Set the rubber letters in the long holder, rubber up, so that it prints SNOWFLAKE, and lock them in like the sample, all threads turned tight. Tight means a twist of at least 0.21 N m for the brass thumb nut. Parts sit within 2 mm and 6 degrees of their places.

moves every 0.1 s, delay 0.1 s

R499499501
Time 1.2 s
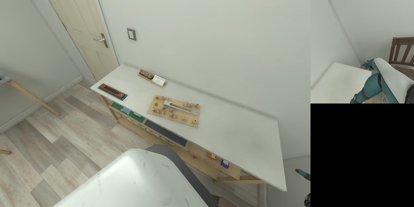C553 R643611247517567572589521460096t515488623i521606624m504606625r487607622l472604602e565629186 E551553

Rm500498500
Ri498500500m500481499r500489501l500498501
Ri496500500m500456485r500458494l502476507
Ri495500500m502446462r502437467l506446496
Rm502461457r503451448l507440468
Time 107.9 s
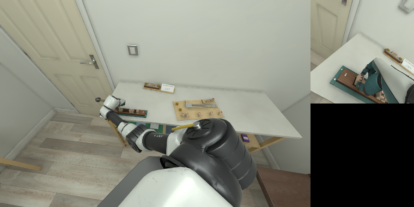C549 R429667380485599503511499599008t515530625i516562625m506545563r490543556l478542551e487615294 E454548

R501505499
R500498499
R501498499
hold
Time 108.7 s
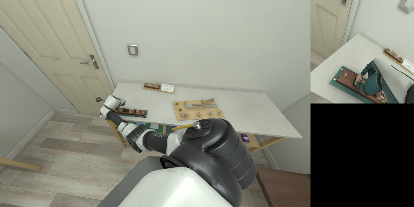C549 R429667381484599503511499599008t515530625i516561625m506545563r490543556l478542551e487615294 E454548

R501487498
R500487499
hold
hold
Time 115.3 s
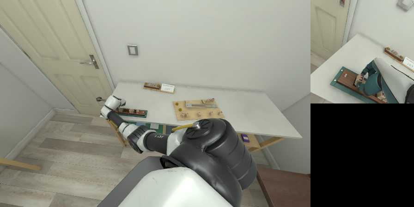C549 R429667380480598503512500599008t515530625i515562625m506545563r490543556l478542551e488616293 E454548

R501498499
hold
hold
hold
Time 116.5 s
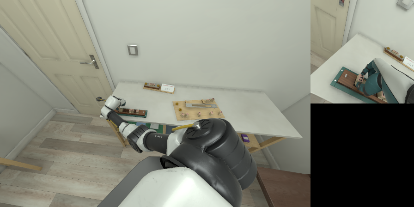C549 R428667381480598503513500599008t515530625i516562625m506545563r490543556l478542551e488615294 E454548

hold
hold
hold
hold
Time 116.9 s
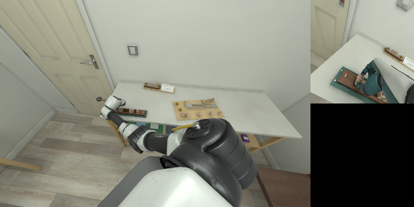C549 R429667380480598503513500599008t515530625i516562625m506545563r490543556l478542551e488616293 E454548

R500493499499501500500
R500488499
R500487499
hold
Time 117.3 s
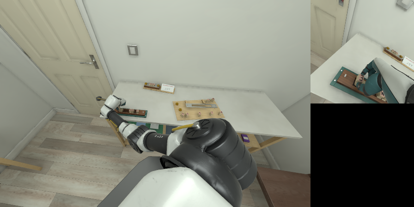C549 R429665380480598502514501599008t515530625i516562625m506545563r490543556l478542551e488616293 E454548

hold
hold
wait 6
R500499499500500501500
R500500499
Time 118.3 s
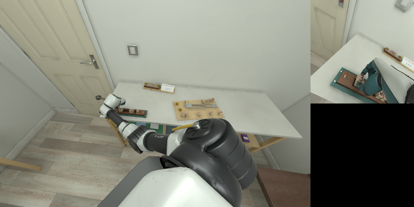C549 R429664380480598502513501599008t515530625i516562625m506545563r490543556l478542551e488616293 E454548

R500502499
R499503499t502513496i502490497
R499504499
R500504499
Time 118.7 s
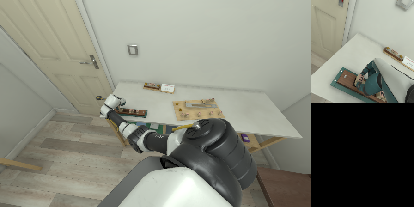C549 R429666380479598502513501599008t515530624i516562625m506545563r490543556l478542551e488616293 E454548

R501504499
R501504499
R500505498
R500498499
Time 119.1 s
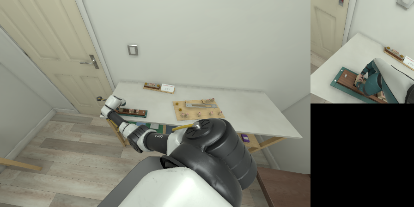C549 R429667381479598502513501599008t516530624i516562625m506545563r490543556l478542551e488616294 E454548

hold
R501498499
hold
hold
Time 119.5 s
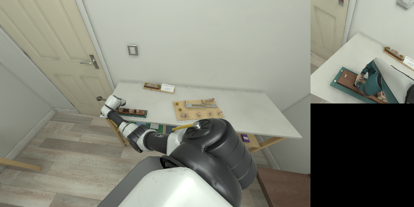C549 R429667381479598502514501599008t516530624i516562625m506545563r490543556l478542551e488616294 E454548

hold
hold
R500500498
R500503498
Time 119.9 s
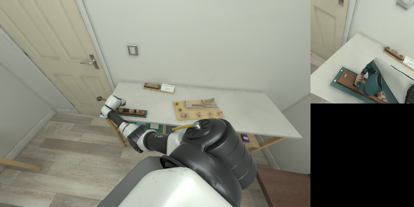C549 R429667381479598502513501599008t516530624i516562625m506545563r490543556l478542551e488616294 E454548

R500505498
R500498499
hold
R501498499
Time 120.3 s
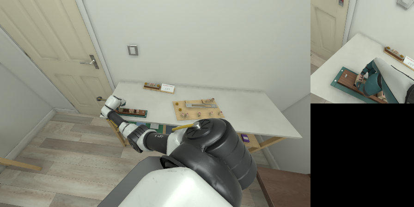C549 R429667381479598502513501599008t516530624i516562625m506545563r490543556l478542551e488615294 E454548

hold
hold
hold
R500493498501499500500
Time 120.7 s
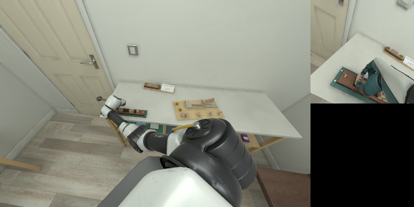C549 R429667381479598502514501599008t516530624i516562625m506545563r490543556l478542551e488616294 E454548

R500488498
R500488498
hold
hold
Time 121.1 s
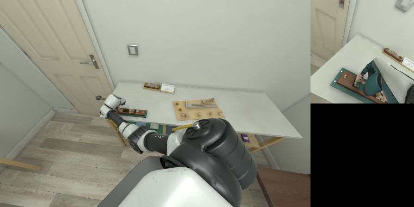C549 R429664380479598502513500599008t516530624i516562625m506545563r490543556l478542551e489616293 E454548

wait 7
R500499499
R501500500500501500500
R501501500
R501502499
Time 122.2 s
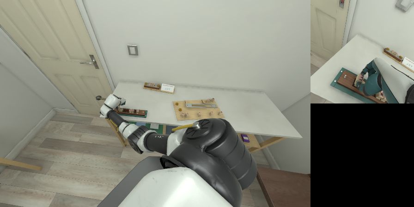C549 R429664380479598502513500599008t516530624i516562625m506545563r490543556l478542551e489616293 E454548

R500504498
R500505498
R500504499
R500503499
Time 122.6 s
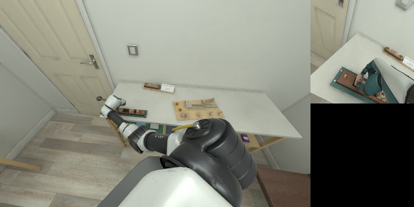C549 R429667380479598502513500599008t516530624i516562625m506545563r490543556l478542551e489616293 E454548

R501504499
R500498499
hold
hold
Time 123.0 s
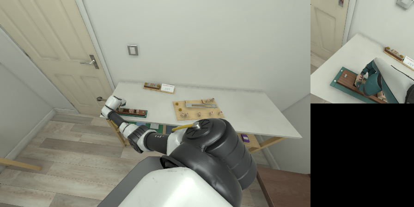C549 R429667381479598503513500599008t516530624i516562625m506545563r490543556l478542551e488616294 E454548

hold
hold
hold
hold
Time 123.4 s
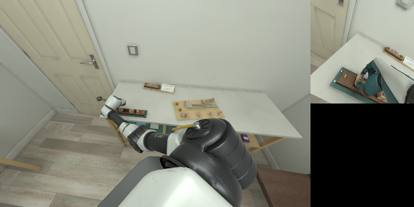C549 R429667381479598503514500599008t516530624i516562625m506545563r490543556l478542551e489616294 E454548

R501499498
R501501498501500501500
R501504498
R500505498
